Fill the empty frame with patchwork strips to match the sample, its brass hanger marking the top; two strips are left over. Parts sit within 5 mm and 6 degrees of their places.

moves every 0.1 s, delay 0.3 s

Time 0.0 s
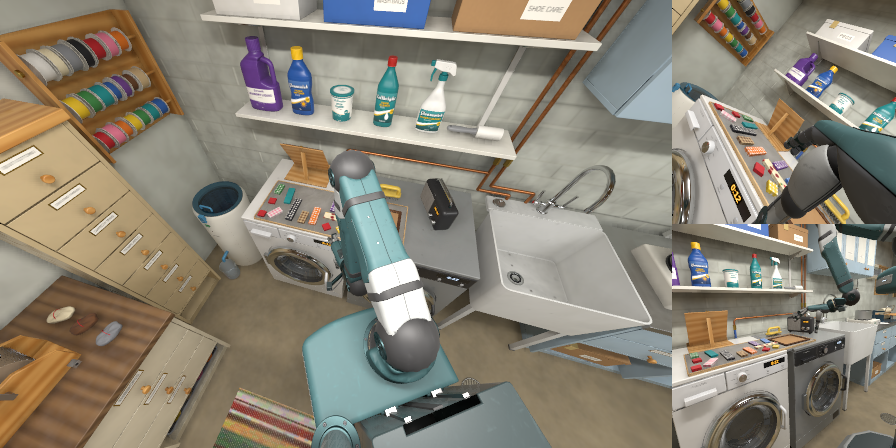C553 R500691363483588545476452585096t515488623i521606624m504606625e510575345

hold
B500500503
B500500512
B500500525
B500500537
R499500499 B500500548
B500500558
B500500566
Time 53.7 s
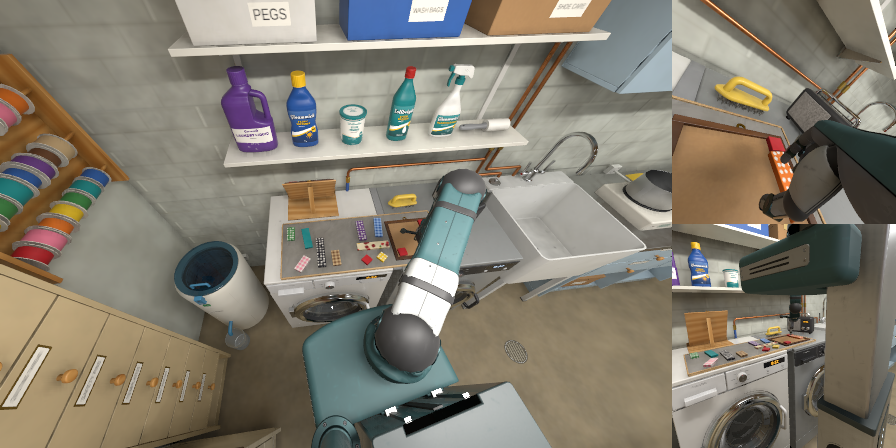C553 R598715402506599516548483586031t515515624i515579625m506544575e572584343

R470500486493479486500
R470500486494479486500
R470501486496479485500
R470501485497479485500
R470501485498479485500
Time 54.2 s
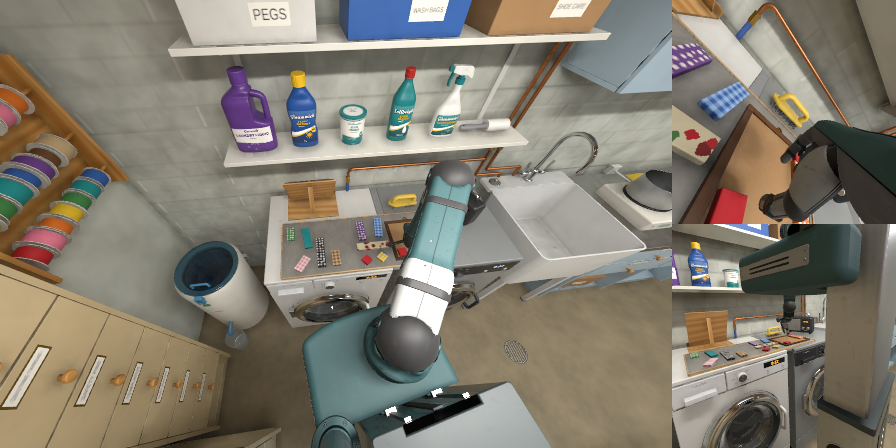C553 R584715394527596508509489599031t515515624i515579625m506544575e564580345

R469502484500479484500
R469503483501480484500
R469504482502480484500
R469509482503481484500
R470514483505482485500
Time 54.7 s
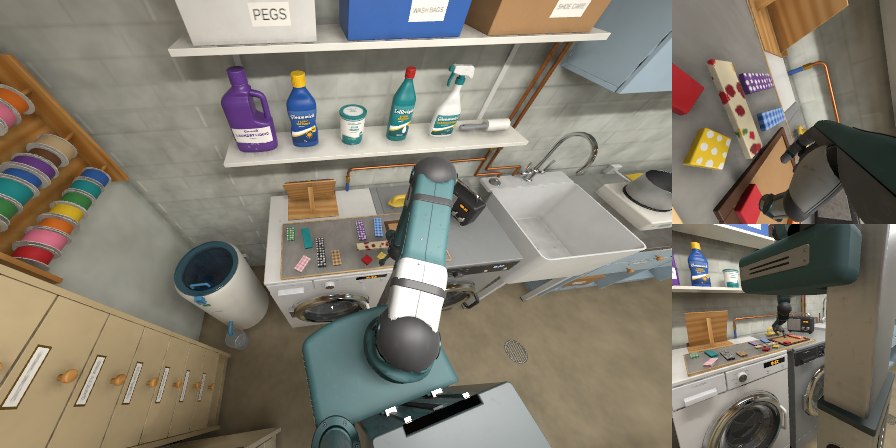C553 R569715386549585521469495595031t515515624i515579625m506544575e555582349

R476517486505486488500
R482516489504489491500
R490510494502494495500
hold
hold
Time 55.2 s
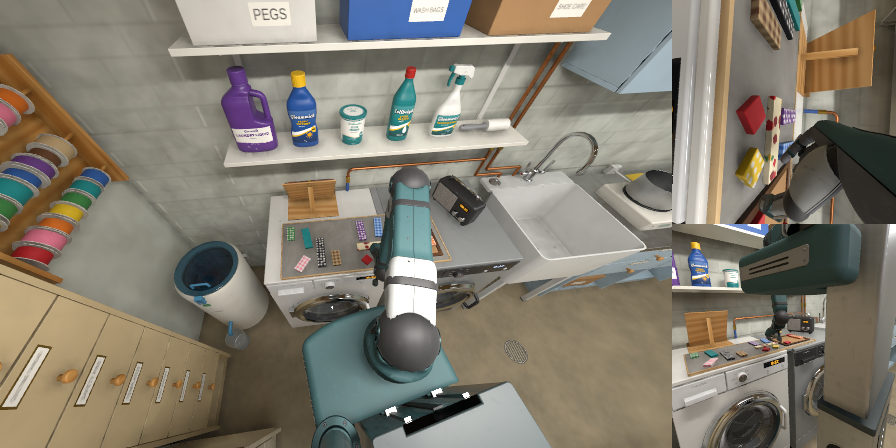C553 R556721379559569542443500582031t515515624i515579625m506544575e547595354

hold
R501506501
R502512501
R501514501
R500513500500500500500
R500508500
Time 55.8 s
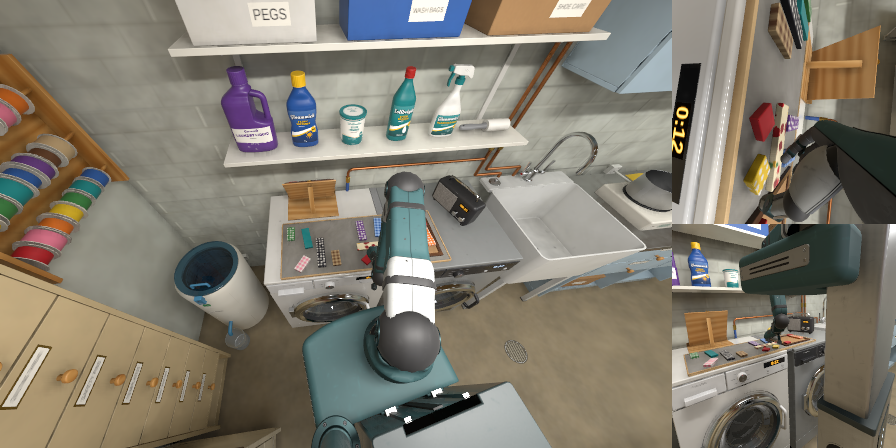C553 R555724379559568543441500581031t515515624i515579625m506544575e546599355

hold
hold
hold
Rt500506500i500495500
hold
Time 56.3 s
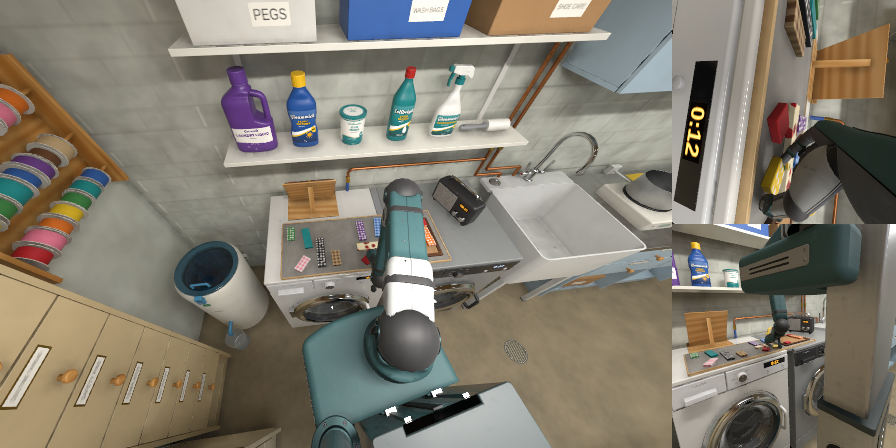C553 R556728379559568543441500581031t515515624i515579625m506544575e546603355

hold
Rt500504500i500495500
Rt500503500
Rt500499500i500499500
Rt500504499i500496499m500500498
Rm500500497
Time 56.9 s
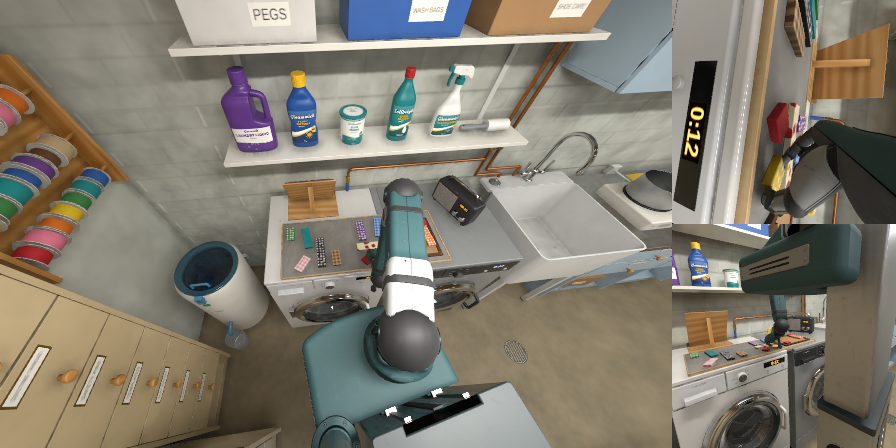C553 R556728379559568543441500581023t515520624i515573625m506544575e546603355

Rt500506499i500495499m500500497
Rm500500497
R500500501498502503500m500500497
R501499501495506508500m500500497
R502498502492509512500m500500497
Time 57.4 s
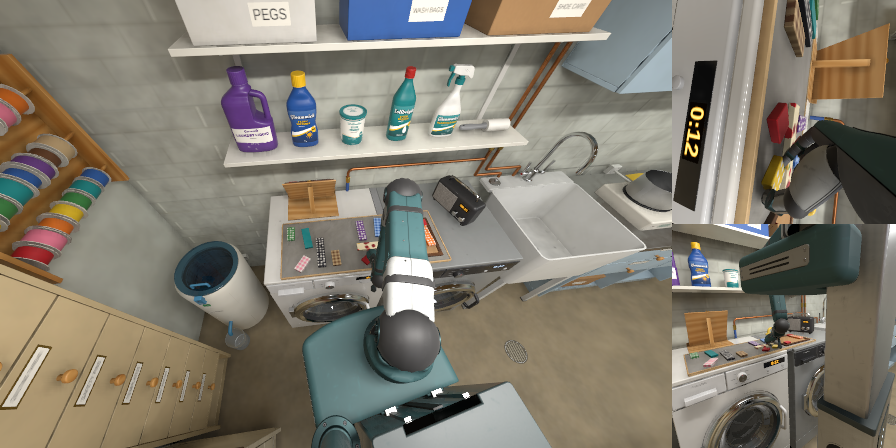C553 R556728379559568543441500581022t515521624i515573625m506544571e546603355

R502498502492510513500
R501498502493511513500
R501498502493511512500
R501498502494512512500
R501499502495512512500
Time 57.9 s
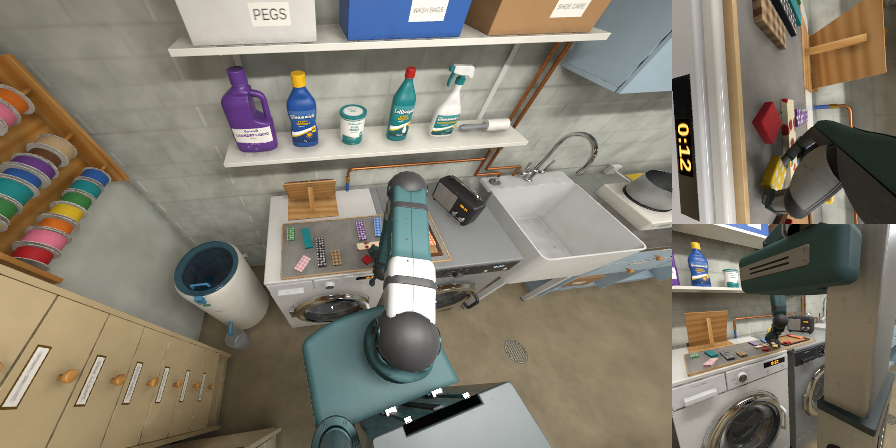C553 R556728379550583526454499589022t515521624i515573625m506544567e548595354

R502499502495513512500
R502500502496514512500
R502500501497514512500
R502500501498514511500
R502494501498511509500
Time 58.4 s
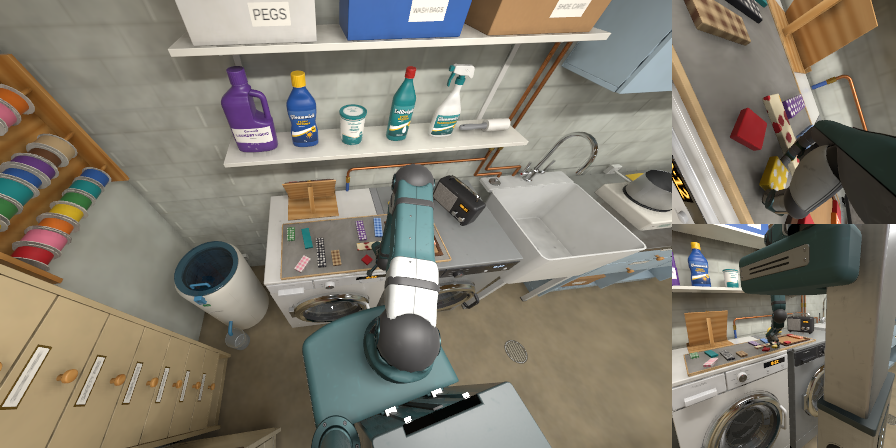C553 R556728380534594509476500597022t515521624i515573625m506544567e550589353

R501484500
R505478503500502501500
R515477509500502499500
R528481516500503498500
R539488523500504497500
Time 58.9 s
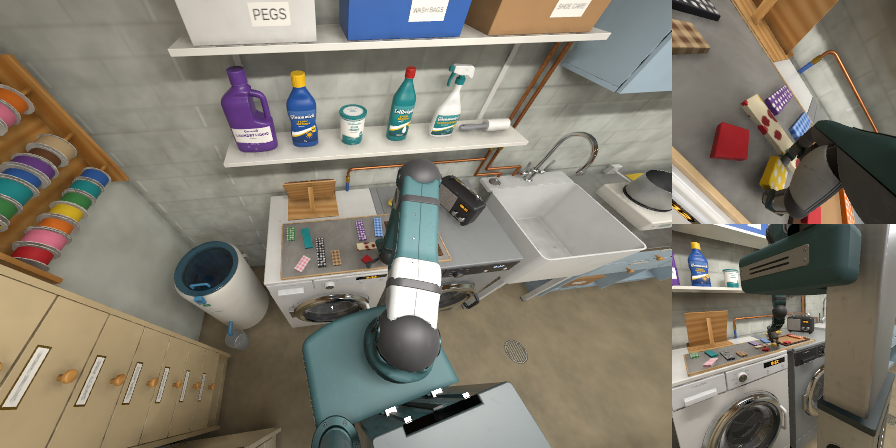C553 R557722380523597502491500600022t515521624i515572625m506544567e551582350

R546494527500505497500
R549498529500505496500
R550499528500504496500
R550500528500503496500
R549501528501503496500
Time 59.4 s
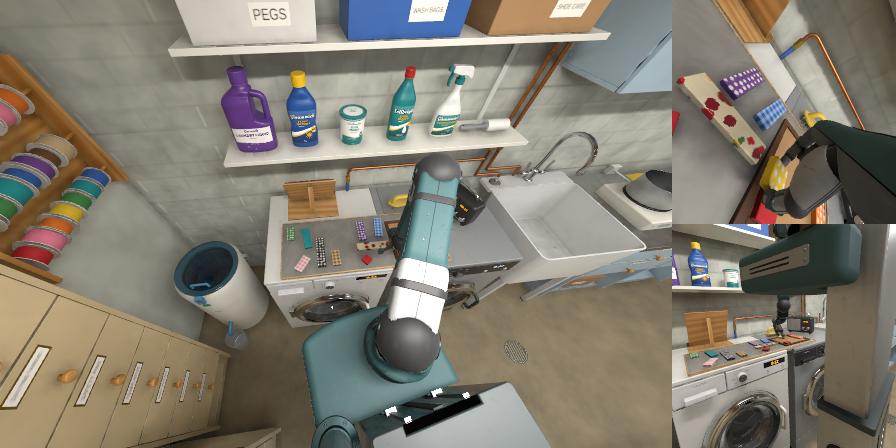C553 R577717392528596500498500600022t515521624i515572625m506544567e560579346

R547505527501503496500
R541508523500502497500
R531511517500501497500
R519510510
R508506504
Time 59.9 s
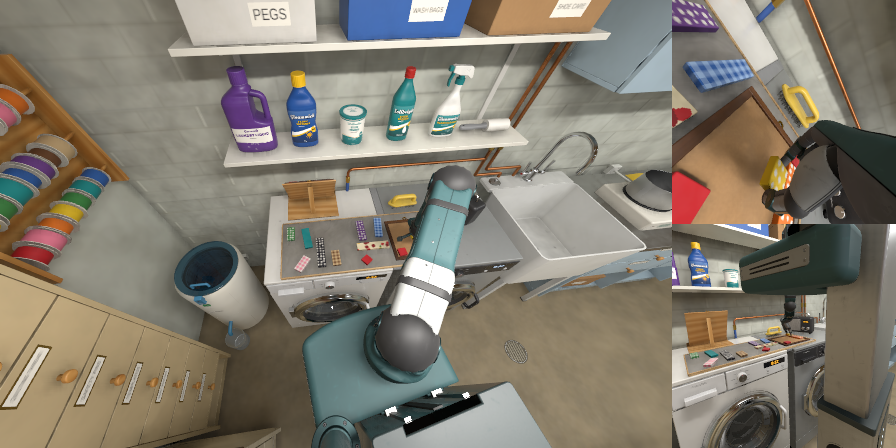C553 R601719406533594498504501600022t515521624i515572625m506544567e570587345

hold
hold
hold
R499504500
R499508499
R499510499
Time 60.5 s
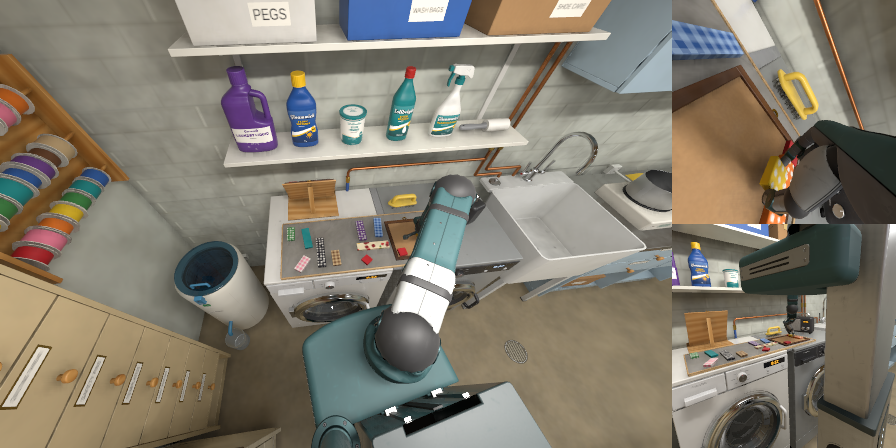C553 R606721409535594498504500600022t515521624i515572625m506544567e572592345

R500509500
R501508500
R502506500
R503504500
R504502500
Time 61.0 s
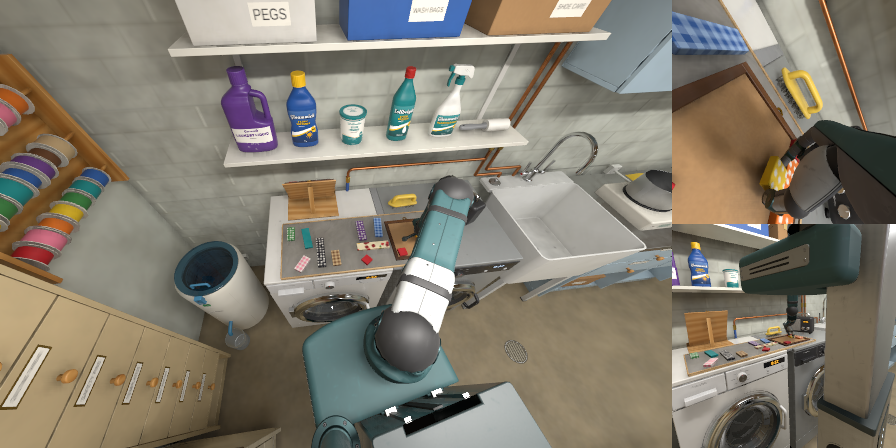C553 R606725408535594498504500600022t515521624i515572625m506544567e573596346

R503501500500500500500
hold
hold
Rt500503500i501497500m500500499
Rt500501500i500499500
